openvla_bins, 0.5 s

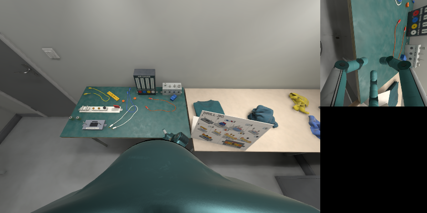R 47 218 844, -17 -14 98, 52 -85 -3, 34, tips 0 -25 152, 22 13 152, -22 13 152. Base. Camera 1717, 0 -55 -83

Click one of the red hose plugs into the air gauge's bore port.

128 128 128 128 128 128 59 128 128 128 128 128 128 128 128 128 192 130 143
